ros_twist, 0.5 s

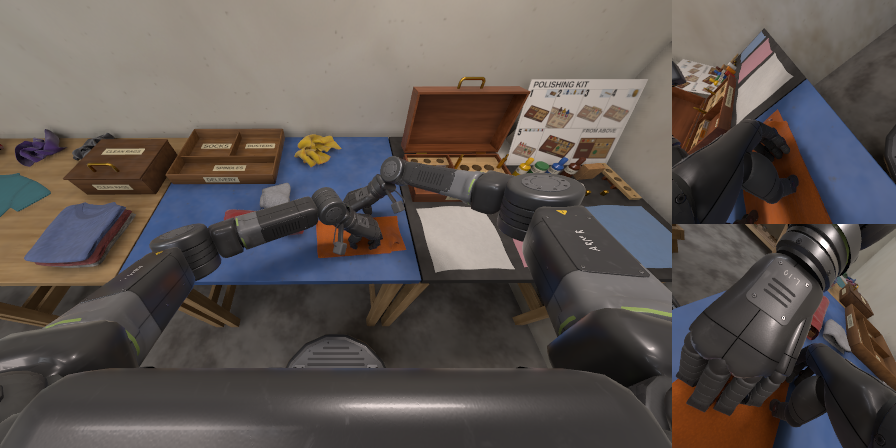R 504 -65 18, 0 -1 -100, -10 100 -1, 34, tips 15 22 124, 21 71 126, 4 71 125, -13 72 121, -28 73 110. L 413 -85 17, 5 1 -100, -9 100 1, 33, tips 15 -23 124, 21 -71 125, 4 -71 125, -12 -72 121, -28 -73 109. Base. Head 0 54. Camera 68 -1 624, 58 0 -82, 0 -100 0

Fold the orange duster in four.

right_twist: {linear: {x: -0.001, y: 0.001, z: -0.011}, angular: {x: 0.00, y: 0.00, z: 0.00}}
right_gripper: {position: 0.034}
right_thumb: {thumb_x: 0.000, thumb_y: 0.000, thumb_z: 0.000}
right_index: {index_x: 0.000, index_y: 0.000, index_z: 0.000}
right_middle: {middle_x: 0.000, middle_y: 0.000, middle_z: 0.000}
right_ring: {ring_x: 0.000, ring_y: 0.000, ring_z: 0.000}
right_little: {little_x: 0.000, little_y: 0.000, little_z: 0.000}
left_twist: {linear: {x: 0.000, y: 0.000, z: -0.004}, angular: {x: 0.00, y: 0.00, z: 0.00}}
left_gripper: {position: 0.034}
left_thumb: {thumb_x: 0.000, thumb_y: 0.000, thumb_z: 0.000}
left_index: {index_x: 0.000, index_y: -0.001, index_z: 0.002}
left_middle: {middle_x: 0.000, middle_y: 0.000, middle_z: 0.000}
left_ring: {ring_x: 0.000, ring_y: 0.000, ring_z: 0.000}
left_little: {little_x: 0.000, little_y: 0.000, little_z: 0.000}
cmd_vel: {linear: {x: 0.000, y: 0.000}, angular: {z: 0.000}}
head: {pan: 0.00, tilt: 0.00}
